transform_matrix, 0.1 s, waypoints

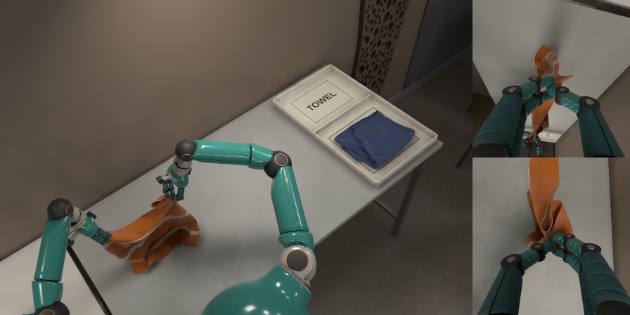R 567 -65 1051, 14 35 -93, 99 0 14, 0, tips 0 -6 143, 12 8 146, -12 8 146. L 572 196 1043, 0 -30 -95, 98 17 -6, 0, tips 0 1 141, 12 -5 145, -12 -1 143. Base. Camera -372 207 2367, 55 -32 -77, -58 -81 -7
right matrix: -0.048 0.989 0.137 0.567 0.937 -0.003 0.349 -0.065 0.346 0.145 -0.927 1.051; gripper: 0.000; thumb: 0.000 -0.006 0.143; index: 0.012 0.008 0.146; middle: -0.012 0.008 0.146
left matrix: -0.182 0.983 -0.001 0.572 0.939 0.174 -0.298 0.196 -0.293 -0.056 -0.954 1.043; gripper: 0.000; thumb: 0.000 0.001 0.141; index: 0.012 -0.005 0.145; middle: -0.012 -0.001 0.143
base: 0.000 0.000 0.000

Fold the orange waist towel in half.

right matrix: -0.048 0.989 0.136 0.567 0.937 -0.002 0.349 -0.070 0.345 0.145 -0.927 1.051; thumb: 0.000 -0.004 0.143; index: 0.012 0.003 0.144; middle: -0.012 0.005 0.144
left matrix: -0.183 0.983 -0.002 0.572 0.940 0.174 -0.294 0.196 -0.288 -0.056 -0.956 1.043; thumb: 0.000 -0.014 0.131; index: 0.012 0.011 0.136; middle: -0.012 0.010 0.137
